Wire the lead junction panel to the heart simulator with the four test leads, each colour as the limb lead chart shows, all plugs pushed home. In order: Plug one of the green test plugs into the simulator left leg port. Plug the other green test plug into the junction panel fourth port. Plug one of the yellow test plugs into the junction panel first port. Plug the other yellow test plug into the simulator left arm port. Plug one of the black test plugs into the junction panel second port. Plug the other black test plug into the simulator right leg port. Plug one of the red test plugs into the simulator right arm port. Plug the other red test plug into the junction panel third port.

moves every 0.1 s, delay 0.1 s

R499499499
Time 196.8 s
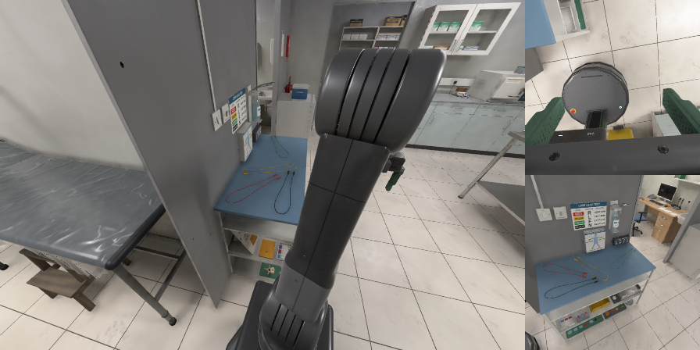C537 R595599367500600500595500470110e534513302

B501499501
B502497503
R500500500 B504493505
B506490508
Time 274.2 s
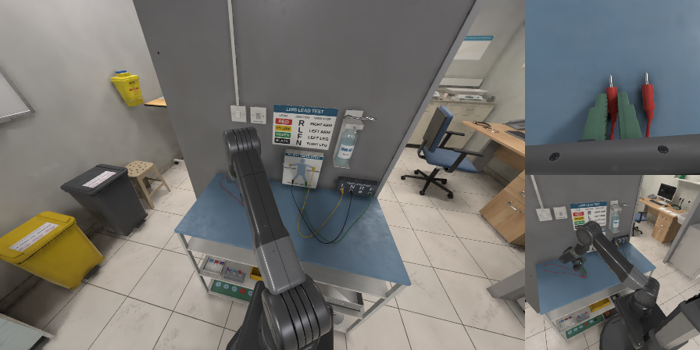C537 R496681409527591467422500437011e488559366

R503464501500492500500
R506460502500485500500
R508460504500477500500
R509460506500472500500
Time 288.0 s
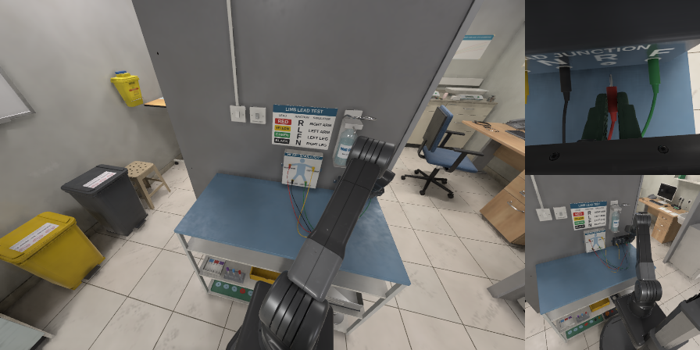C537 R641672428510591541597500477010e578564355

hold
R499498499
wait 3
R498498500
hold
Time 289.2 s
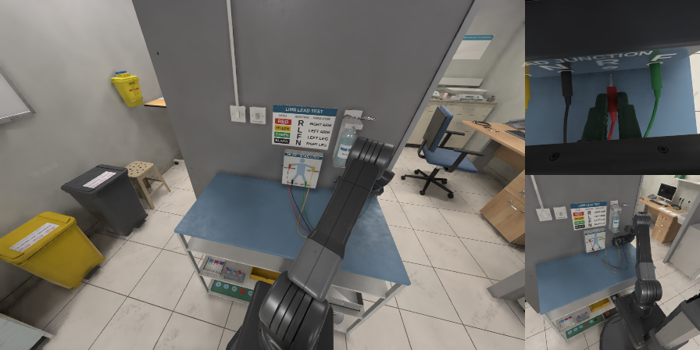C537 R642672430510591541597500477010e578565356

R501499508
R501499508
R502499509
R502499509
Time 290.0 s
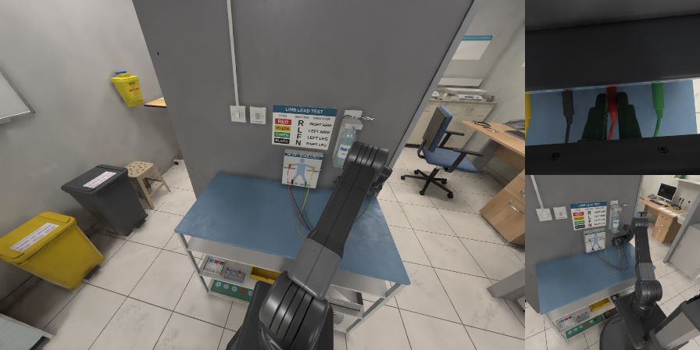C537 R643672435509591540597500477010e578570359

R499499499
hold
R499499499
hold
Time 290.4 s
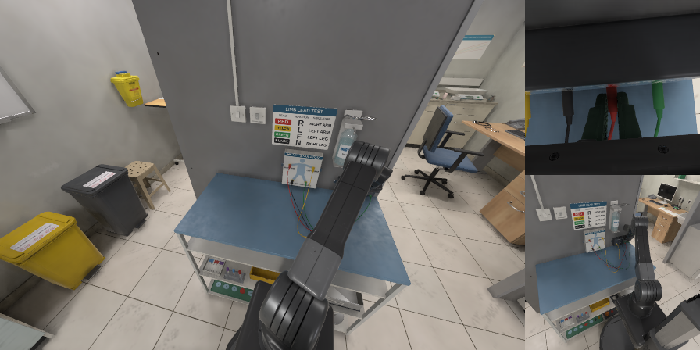C537 R643672434510591541597500477010e578569358

hold
R499499499500499500517
hold
hold
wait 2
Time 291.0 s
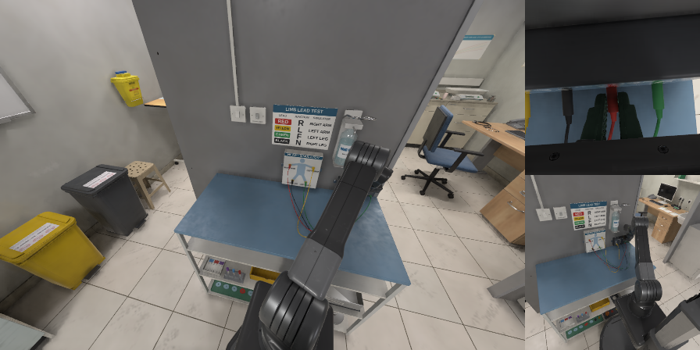C537 R643672434509591541598500478027e578569358

hold
R498496498
R498491496
R497482490
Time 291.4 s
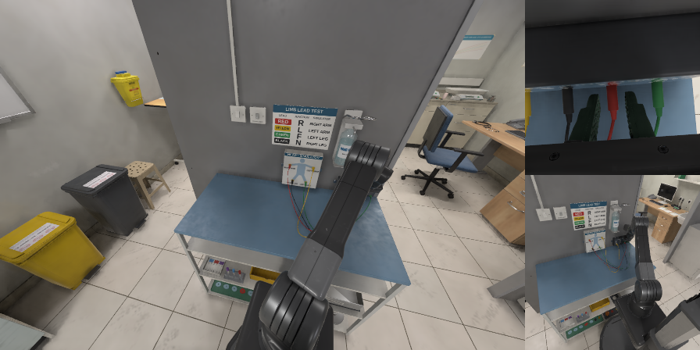C537 R642671434509591541598500478027e578567357

R495474482499500500500
R492470472498500500500
R489470461496500501500
R488471454494500502500
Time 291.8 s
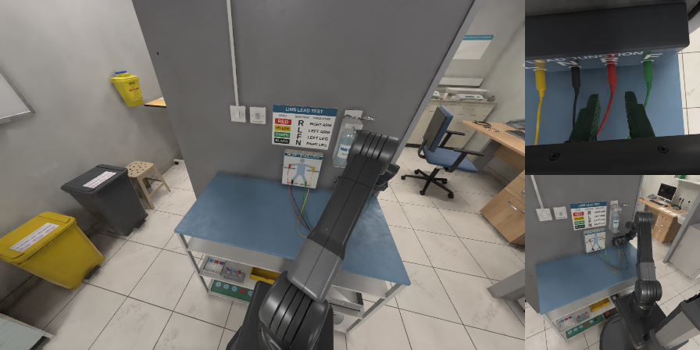C537 R640659422509592538597500478027e574554349

R488473451493500502500
R487474451493500501540
R487473451493500501540
R488473450493500502540
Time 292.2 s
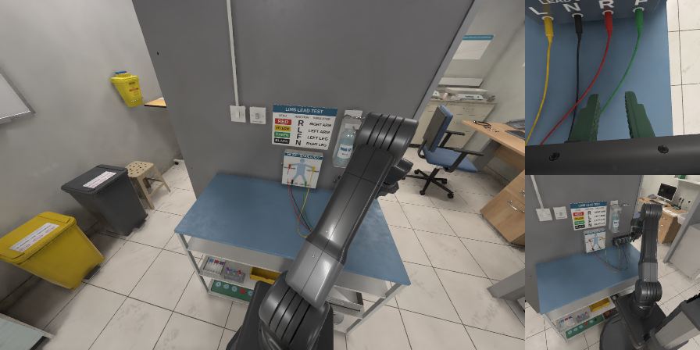C537 R635648401507595529597500478027e569539337

R488473451493500502540
R488475454493500502540
R489478459493500502529
R491483468495500501500
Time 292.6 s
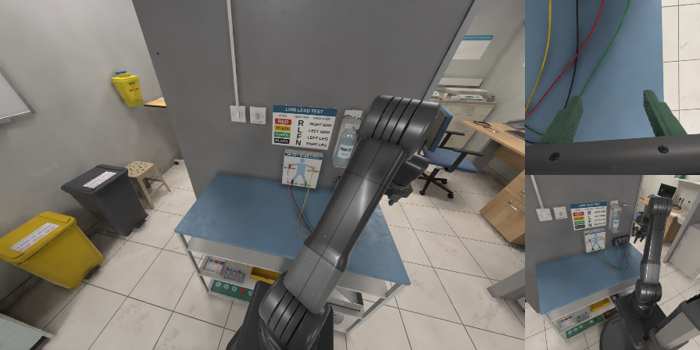C537 R630637381504598520597500478067e563529326

R494488479497500501500
R496494488498500501500
hold
R499499499
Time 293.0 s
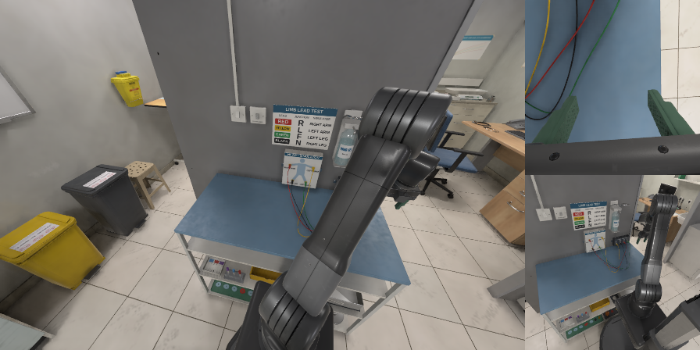C537 R629634375503598517597501477077e561527322

hold
hold
hold
hold
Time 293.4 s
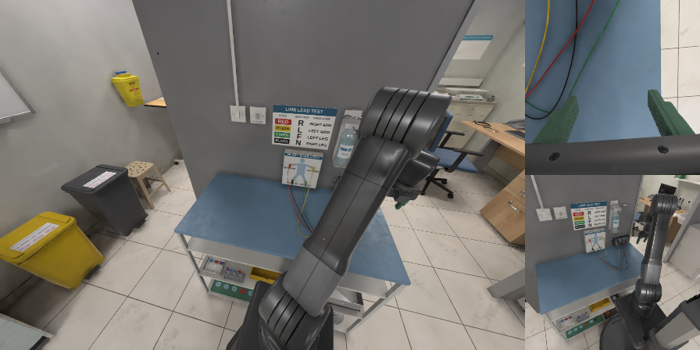C537 R629634375503598517597501477077e561527322

hold
hold
hold
hold
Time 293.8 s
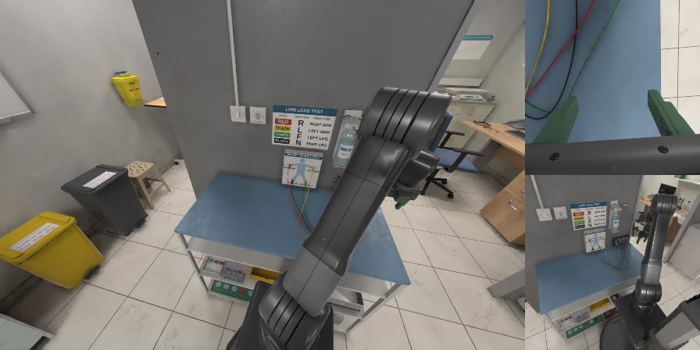C537 R629634375503598517597501477077e561527322

done
